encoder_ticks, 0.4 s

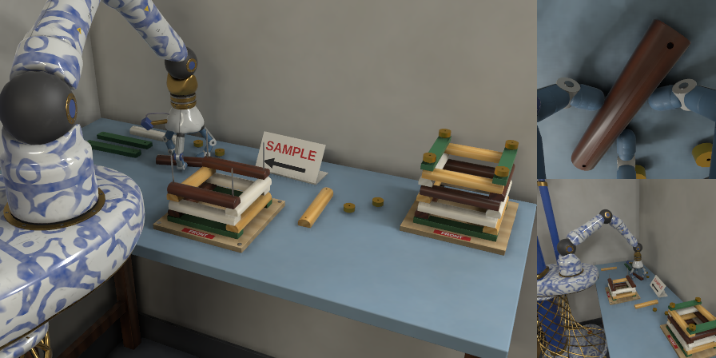R joints -36 56 -22 93 31 38 -32, 531 175 800, -1 1 -100, 87 49 0, 43, tips 0 -30 133, 25 15 133, -25 14 132. Torso joints 563. Base. Camera -430 -826 1463, 70 55 -46, 61 -79 0
1637,2680,1792,3102,2404,2485,1688,43,0,-30,133,25,15,133,-25,14,132,563,0,0,2048

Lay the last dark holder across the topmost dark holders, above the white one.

1637,2679,1792,3103,2404,2484,1688,33,0,-24,133,21,13,133,-21,12,132,563,0,0,2048
